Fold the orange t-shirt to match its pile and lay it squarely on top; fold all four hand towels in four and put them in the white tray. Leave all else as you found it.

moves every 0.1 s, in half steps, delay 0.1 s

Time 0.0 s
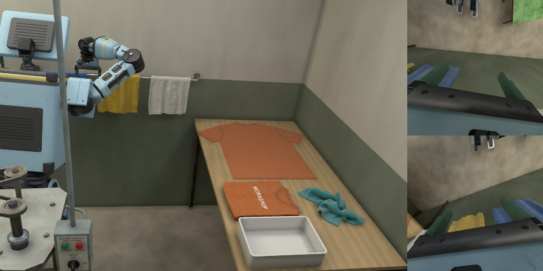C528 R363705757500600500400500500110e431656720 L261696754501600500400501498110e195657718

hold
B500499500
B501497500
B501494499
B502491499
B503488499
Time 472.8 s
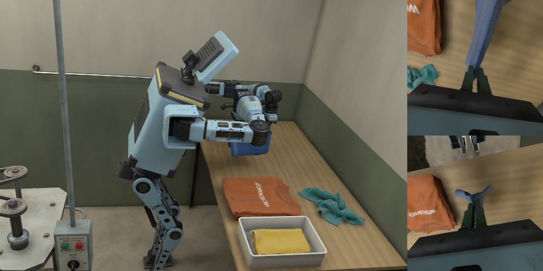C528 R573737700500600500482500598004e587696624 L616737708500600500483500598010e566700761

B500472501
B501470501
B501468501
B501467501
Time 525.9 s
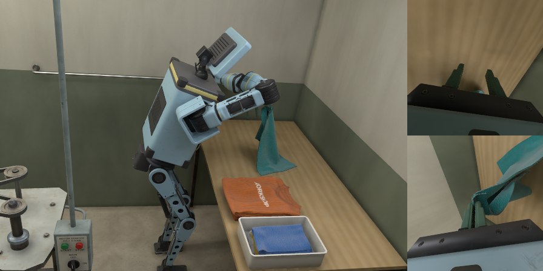C528 R620706734578560515441580490004e593655654 L612756802524597505596475516051e540711847

R469530509500504517500 L528498491501510501497
R463536509500506520500 L534496491503510503500
R462540511502506521500 L535498489503512503500
R462540511502506521500 L535498489503512503500
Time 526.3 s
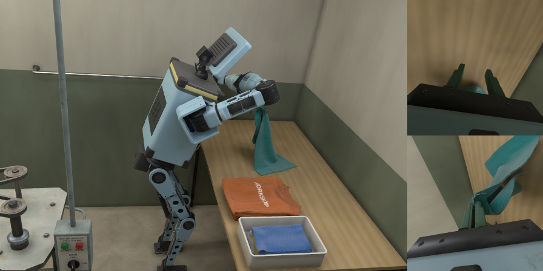C528 R613713736570570512430571493004e595658658 L618756800523597504597477508048e546711843

R462542511500506523500 L534498488503512503500
R462542511500506523500 L534498488503512500500
R462544511500506523500e506518520 L534500488503512500500
R462544511502506521500 L532500490503512503500
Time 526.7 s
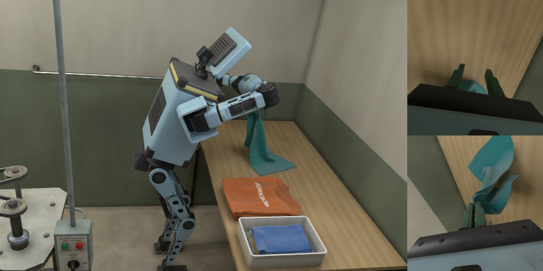C528 R604722739558581510419559497004e597663662 L626756798522598504598478499048e552711838

R462544511502506521500 L531498488503512503500
R463546512502506521500 L529498487503512503497
R465548511500506520500 L529500487503514503500
R465548511499508518500 L531500488503516503500
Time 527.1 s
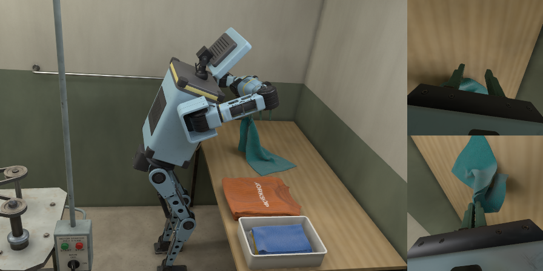C528 R596732741546589509411546501004e599669667 L632756795519598504598481489045e558710832

R463548512499510518500 L530500490503516503500
R463550512500510517500 L528502488503516503500
R465552511500510517500 L527502487503516503500
R465554511502510518500 L527500487503516503500
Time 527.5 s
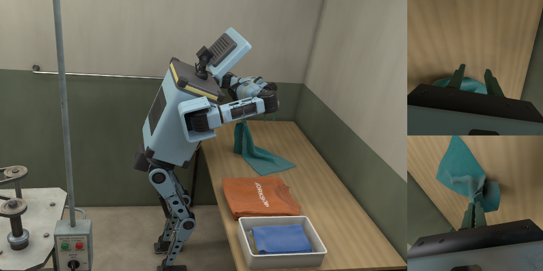C528 R589743744534594505406534508004e600677672 L638756792517599503596484477045e563709826

R465554511502508518500e500536523 L527500487503516503500
R468554510500508517500 L527502487503516503497
R470554510500510517500 L525504485503516503500
R472556509499510518500 L522504483503516503500
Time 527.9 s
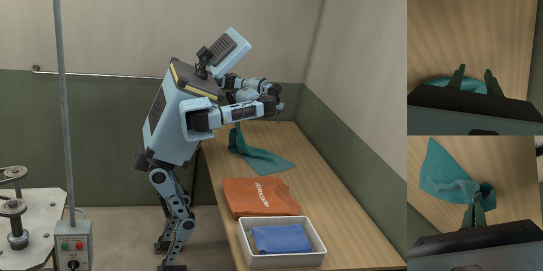C528 R581755746522597504403522514004e600686676 L644756789515599503593487465042e568708819

R476556507500510517500 L521502481503518503500
R476556507500508514500 L519502480501518504500
R479554507499508513500 L518504478501520504500
R482554507499508513500 L517504477501522504497
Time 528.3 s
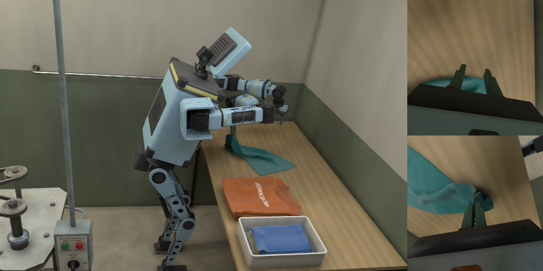C528 R576767748511599502403511521004e600696679 L649757785512599502588491453042e572707812

R486556506499508510500 L515506476501524504500
R486554506499508510500e496534510 L515506473501522504500
R487548504500506508500 L512506476501520504500
R492540503500506508500 L510506479501518504500
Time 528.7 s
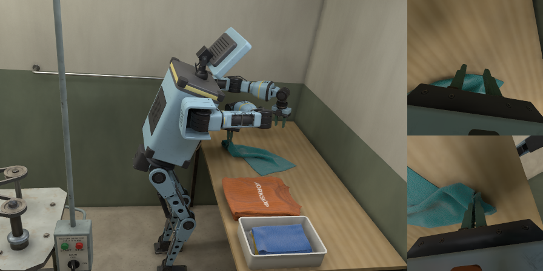C528 R573779749503600500404503527004e599704681 L652759779508600501579494438039e576707804

R493532502500504506500 L508504483503514503500
R496526501499504504500 L505504486501510501500
R497514500
L501500499
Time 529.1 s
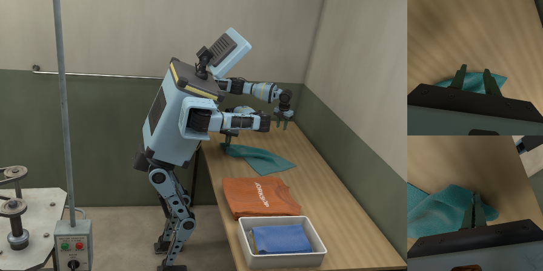C528 R572786750500600500404500529004e599708681 L653760776506600501572496431039e577707800

hold
hold
R500500500
R500500500500500500512
hold
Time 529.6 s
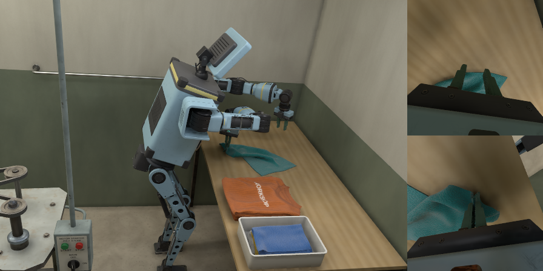C528 R572786750500600500404500529009e599708681 L653760776507600501572496431039e577707800

R500498500500500500519
R500494500
R500486500500502500503
R503464500500506500500
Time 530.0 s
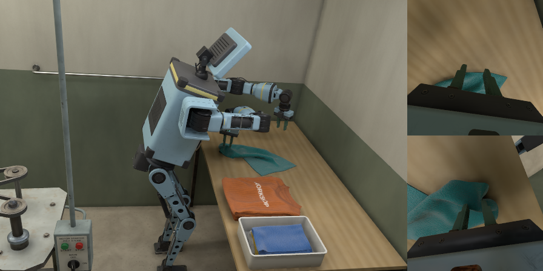C528 R572785750500600500405500530031e599707681 L653760776507600501572496431039e577707800

R504446499500510500503
R507442496500512500500
R510448493500514500500e507466487
R514456491500518500500e505468486
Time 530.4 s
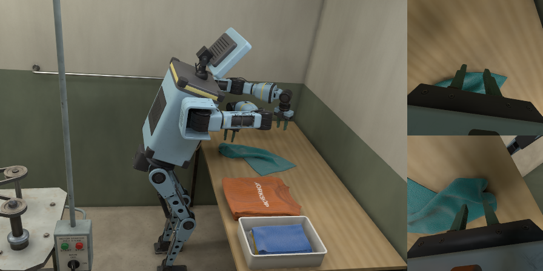C528 R573773749500600500408500538034e600701679 L653760776507600501572496431039e577707800

R520462491500520500500
R525466488500520500500
R532468487500520500503
R539470482499522501500
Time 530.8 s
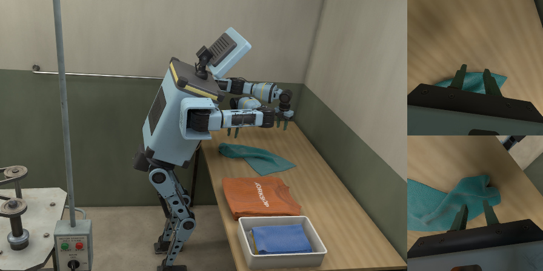C528 R578765746500600500414500552036e602696674 L653760776506600501572496431039e577707800

R545474482499522501500
R551482479500520500500
R551488479500518500500
R532494487500512500500
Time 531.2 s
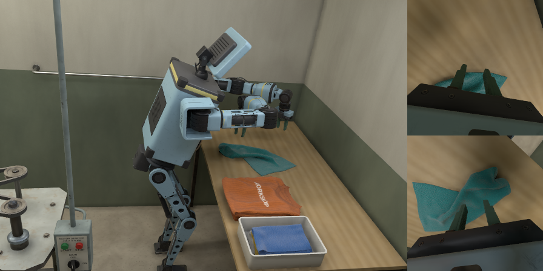C528 R589761742499600500423499564037e603694667 L653760776507600501572496431039e577706800

hold
R500500500
hold
hold
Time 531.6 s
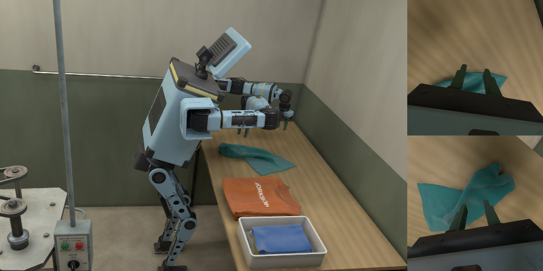C528 R590760741499600500425499566037e603694666 L653760776507600501572496431039e577706800

B501497500
B502491500
B503484500
B504477500
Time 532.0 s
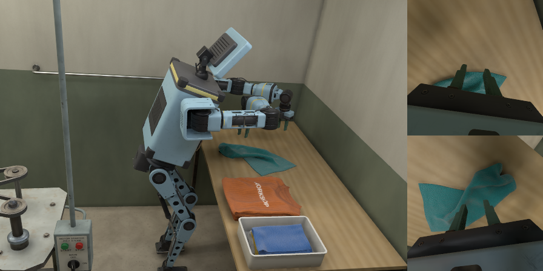C528 R591760738499600500425500566037e605694663 L655760773507600501573496431039e578706796

B505472500
B506469500
B506467501
B506466501
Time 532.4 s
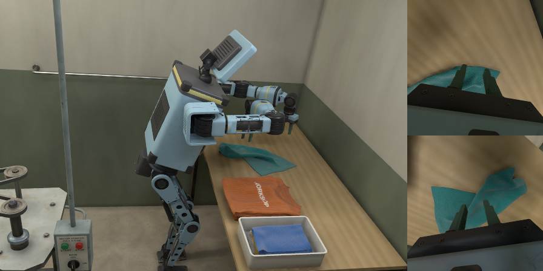C528 R596760726499600500425499566037e610694651 L659760761507600501573496431039e583706784

B506466500
B506468500
B506471500
B505475500
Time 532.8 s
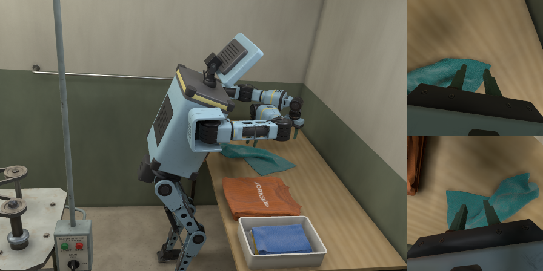C528 R602760712499600500425499566037e615694637 L665759747506600501573496431039e588706771

B504480500
B502487500
B501494500
hold
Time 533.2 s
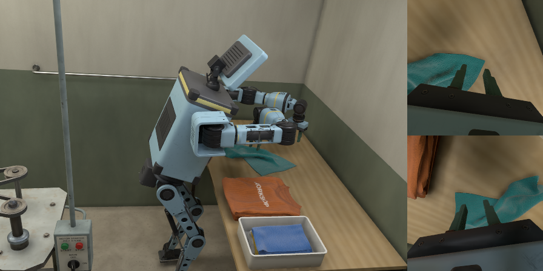C528 R604760706499600500425499566037e617694631 L667759741506600501573496431039e591706765

hold
hold
hold
R501502499
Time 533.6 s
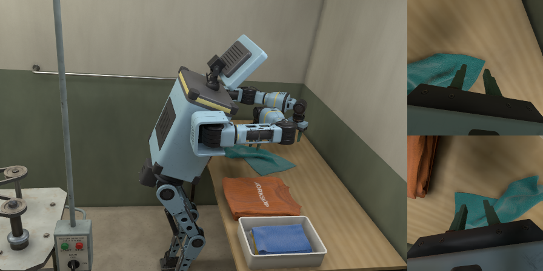C528 R604760707499600500425499566037e617694632 L667760742507600501573496431039e591706765

R506508500500504500500 L500508497
R511516497500508500500 L497518494500502503500
R520524494500514500500 L496528490500504503500
R525532494500516500500 L497532486500506503500
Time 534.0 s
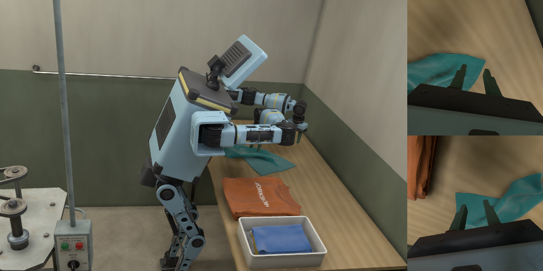C528 R606763706499600500429499570037e617696631 L666763740505600501572497430039e591708764

R527536492500518500500 L495536485500506503500
R527536492500518500500 L495536485499506504500
R528536494500518500500 L495538485499506504500
R528536494500520500500 L495538485500506503497
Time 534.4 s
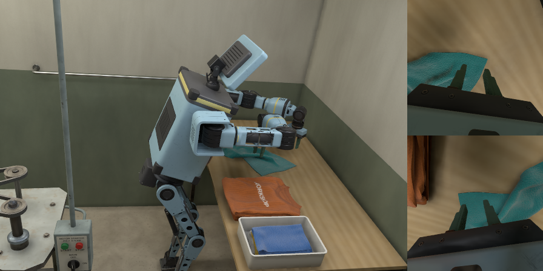C528 R612771704499600500439499579037e618701629 L665771737502600500568499427039e591712760

R527536492500518500500 L497536486500506503500
R525534494500518500500 L497536486500504503500
R521528495500514500500 L497528489500504503500
R515520495500510500500 L497520492
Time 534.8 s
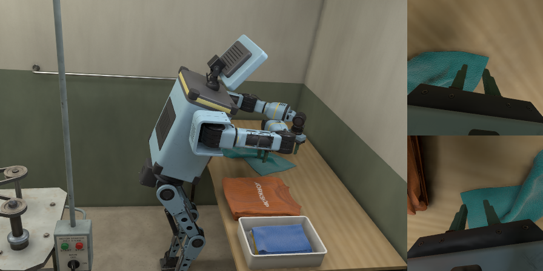C528 R618779703499600500449499586037e617705628 L665778734500600500566500425036e591715756

R508510497 L499510496
Re501494501
L500500500
hold
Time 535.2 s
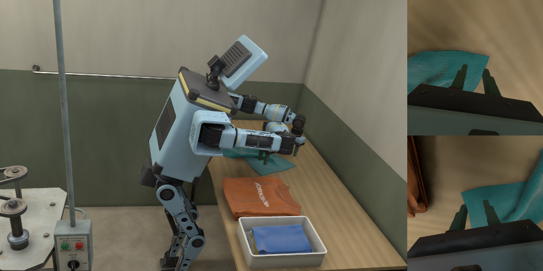C528 R619780702499600500451499587037e618705628 L664780733500600500565500424036e591716755

hold
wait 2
R500498503
hold
hold
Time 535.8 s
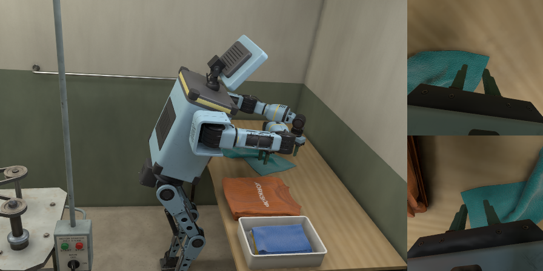C528 R619780703499600500451499587037e618705628 L664780734500600500565500424036e591716755

hold
R501508499 L501508499
R501518499 L500518497499502501500
R503528497500498500500 L500526494
R503532497 L503530494
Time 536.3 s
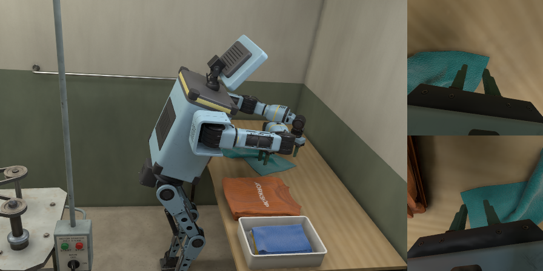C528 R619782703499600500451499587037e617707628 L664782733499600500565500424036e591717753

R501534496500496500500 L503532494
R501534496 L501534493501502499500
R503534497500496500500 L501534496
R503532497 L503532494
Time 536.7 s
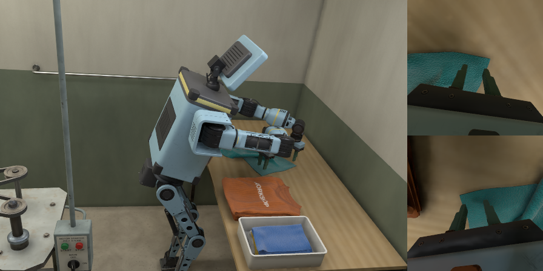C528 R619790702499600500449499586037e617711629 L665790732499600500564500423036e591720748

R503526497501498499500 L503526494
R501522499501498499500 L501520496
R501512499 L500512500e500498477
Le500496489
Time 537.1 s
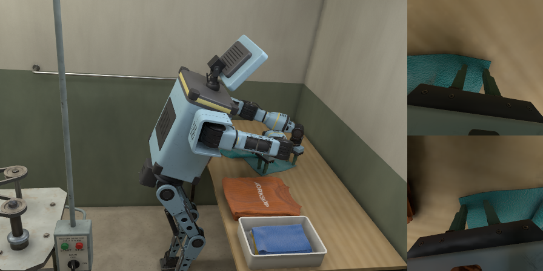C528 R620795701499600500447499585037e616714629 L665795731499600500564500423036e591721741

hold
hold
hold
R500502500 L501502499
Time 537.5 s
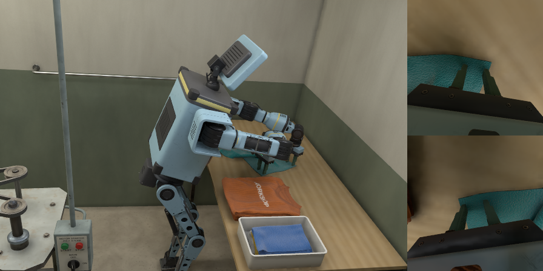C528 R620795701500600500447499585037e616714629 L665795731500600500564500423036e591720741

R500504500 L501504499
R500506500 L500506500
R500508500500500500497 L501508501
R500508500 L500508500
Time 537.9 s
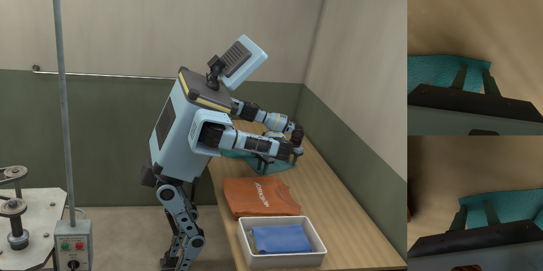C528 R620796701500600500447499585036e616715629 L665796731500600500564500423036e591720737

R499508499 L500506500
L500508500
R500508500499500501496 L500508500500500500496
hold
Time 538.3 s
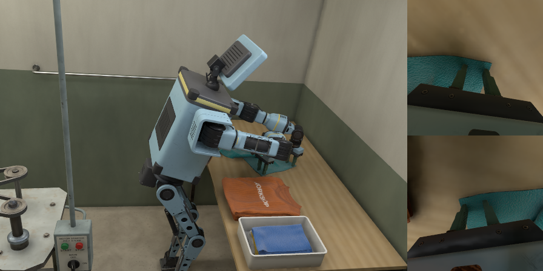C528 R620796701500600500447500585031e616715629 L665797731500600500564500423036e591720735

R500506500 L500506500
L500506500499500501497
hold
hold
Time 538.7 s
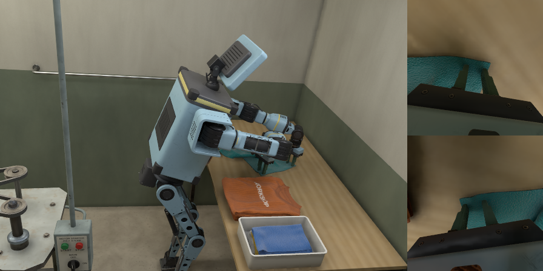C528 R620796701499600500447500585031e616715629 L665797731500600500564500423030e591720735

R500506500501500501494 L500506500500500500496
hold
hold
hold
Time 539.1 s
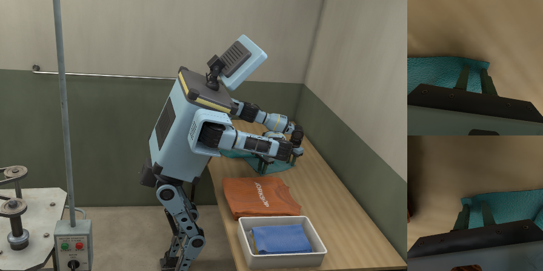C528 R620796701499600500447499585026e616715629 L665797731500600500564500423026e591720735

R500504500500500500495 L500506500500500500495
R500506500
R500506500500500500494 L499506501500500500494
hold
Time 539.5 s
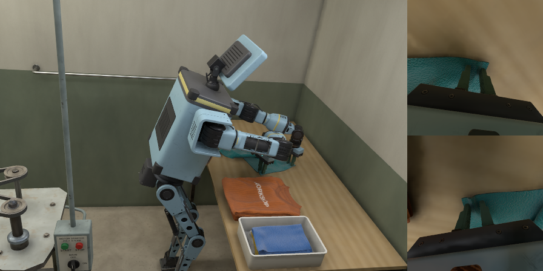C528 R620796701499600501447499585016e616715629 L665796731500600500564500423016e591720735

hold
hold
R499508499500498500495 L499508501500500500495
hold
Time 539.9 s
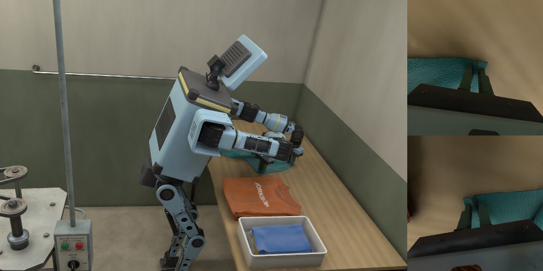C528 R620796701500600501447499585011e616715629 L665797731500600500564500423011e591720736

R499506499499500501496 L499506501499500501497
hold
L499508501500500500497
hold
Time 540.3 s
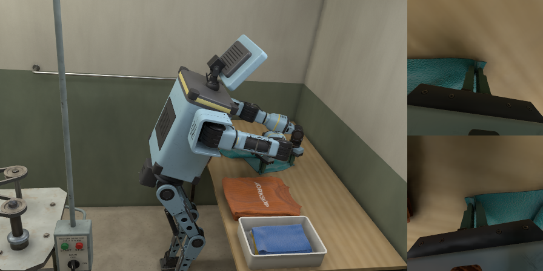C528 R620796701500600500447500585006e616715629 L665797731500600500564500423005e591720736

R500508500
hold
R500506500
hold
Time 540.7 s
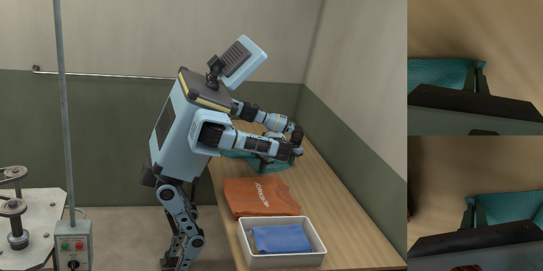C528 R620796701499600500447500585006e616715629 L665796731500600500564500423005e591720737

hold
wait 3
L499506501
hold
L499508501
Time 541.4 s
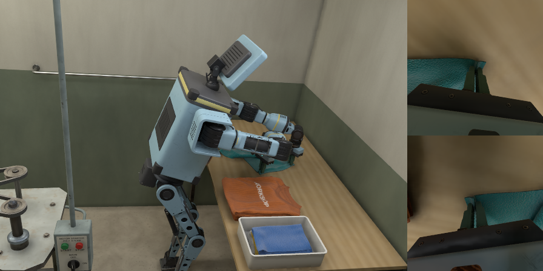C528 R620796701499600500447500585006e616715629 L665796731500600500564500423005e591721738

hold
hold
R500508500
hold
hold
R500506500
hold
hold
hold
R500508500
hold
R500506500
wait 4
R500508500
hold
hold
R500506500
hold
hold
hold
R500508500
hold
hold
R500506500
hold
hold
hold
R500508500
hold
hold
R500506500
hold
hold
hold
R500508500
hold
hold
R500506500
hold
hold
hold
R500508500
hold
hold
hold
R500506500 L499506501
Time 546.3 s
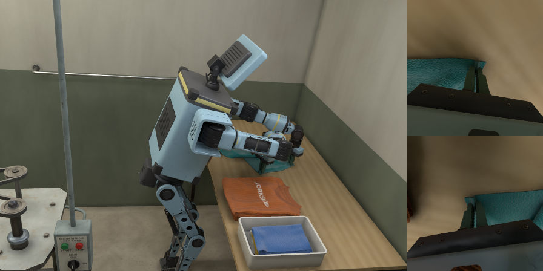C528 R620796701499600500447500585006e616715629 L665796731500600500564500423005e591720738

L499504501
R500502500 L499502501
R500498500 L497498500
R500494500 L497494500
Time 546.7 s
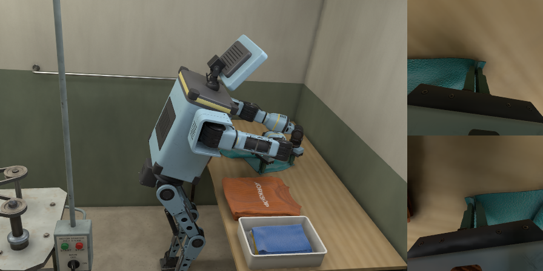C528 R620796701499600500447500585006e616715629 L665796731500600500564500423005e591721741

R499488499499492499500 L497488503497496500500
R500482497497484497500 L492480506496490499500
R501474496496482496500 L485472513496488496500
R503466494496480496500 L479468519496488496500
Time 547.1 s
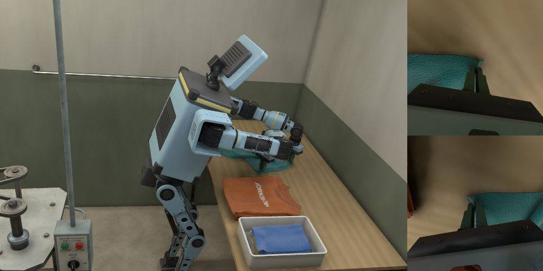C528 R620792701501600498439502580006e616712629 L664792732502600499568497427005e590722754

R503458494496480496500 L475460523494488497500
R503456491496480496500 L474454525494486497500
R503452491496480496500 L474452527494486497500
R504450493496480496500e504460496 L474450527494488497500
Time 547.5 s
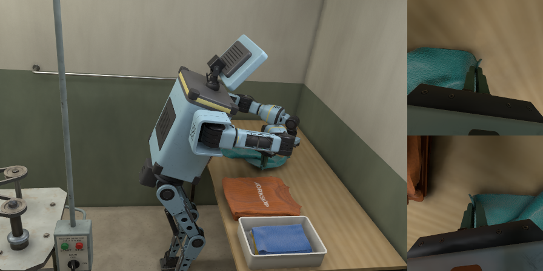C528 R621782699505600496428506569006e617705628 L658782738506600496575493434005e585720771

R504448493496480496500 L474450525496488499490
R504450493496480496500 L474450522494488497500
R504452493494480492500 L475452517494486494500e476482554
R506450494494482489500 L478450515494482489500
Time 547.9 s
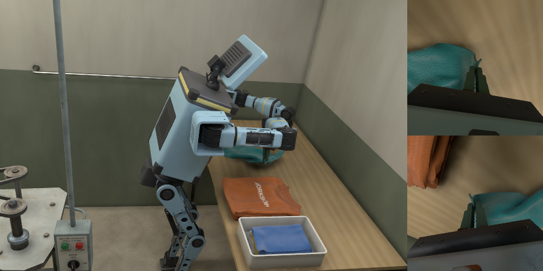C528 R622771698510599494419512557006e618697627 L653770743510599493580488442004e580717783

R508448494494482486500 L476448513493480487500
R511446494494482486500 L476446513493482487500
R511446494494482486500e496454499 L473446513493482487500
R511444494494482486500e494452500 L473444513494482486500
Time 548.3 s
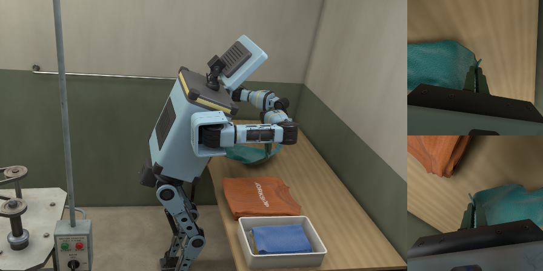C528 R624759697521597492414523545006e618688626 L648759745522597491586477454004e574714794

R511442494494482486500e494456497 L475442512494482486500
R510446496494484489500e494462497 L476448510494484489500
R508466497496490493500 L486466506496490493500
L496488501499496499500
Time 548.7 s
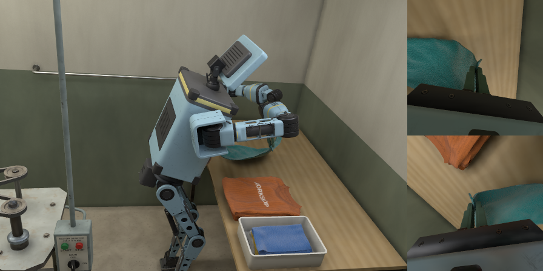C528 R625748696530595491412532534006e616680626 L643748748531594490588467465004e568711800

L500502500
hold
hold
hold
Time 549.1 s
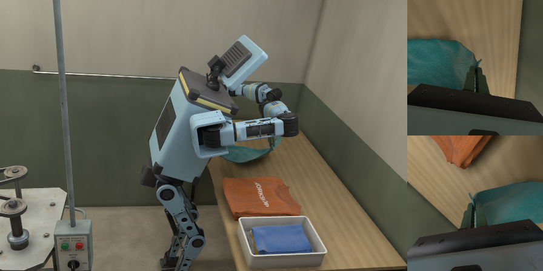C528 R626748696530595491412532534006e617680626 L643748748531595491588468465004e568711800

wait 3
L499500501
R501490499500496497500 L494492503499496499500
R506466497497490492500 L486468506496490493500
R511446497496484487500 L480446509496484487500
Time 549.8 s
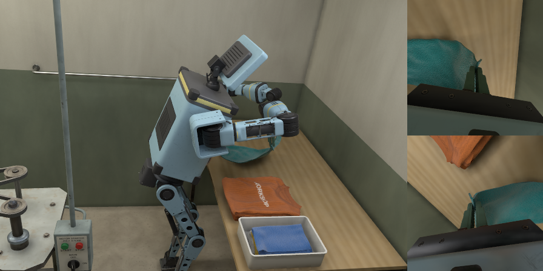C528 R626746695532594491411533533006e616679625 L642747748532594491588467467004e567711802

R511440497494482486500 L479438510494482486500
R511440497494482486500 L482440507494482486500
R514440497494482486500 L486440506494482486500
R516440498494484486500e488462489 L489440503494482486500
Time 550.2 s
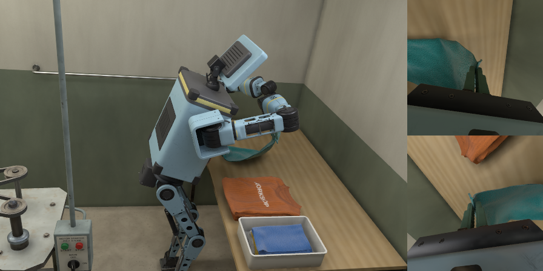C528 R628733695543590493412543519006e614671623 L638733750543590492588456480004e563707806

R514442500497486486500e487462490 L490440502496484487500
R513442498498486484500e487462488 L493440502497486486500
R513442498498488484500e487466488 L496442501498488484500
R514442500500490486500e487470488 L496442501500490486500e497484503
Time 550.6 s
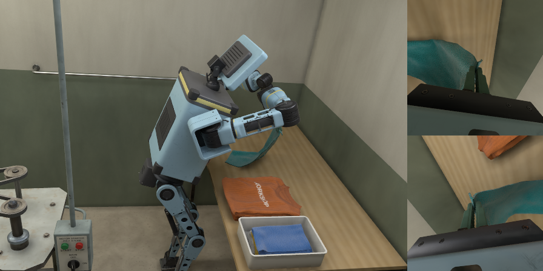C528 R631720694553585496416553508006e611663621 L636720750553584495584446491004e561702807

R516444501501490484500e487472488 L496444501500490486500e501478501
R516444501501492484500 L496446499501490484500
R516438501501492484500 L496438501501490484500
R517442500501490484500 L496440499500492486500
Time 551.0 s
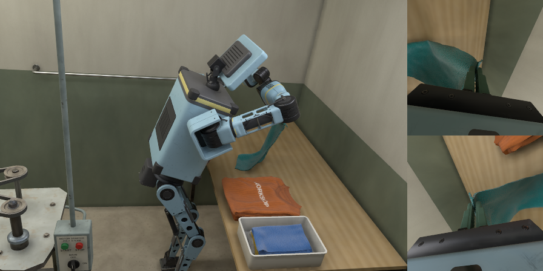C528 R635708695562578500422562503006e608657618 L635708751563578500578437497004e562697807

R517442500501490484500 L497442500501492484500
R516442501501490484500 L499442501501490484500
R517442503501492484500 L499442501500490483500
R517442503501492484500e484476488 L499442501500490483500
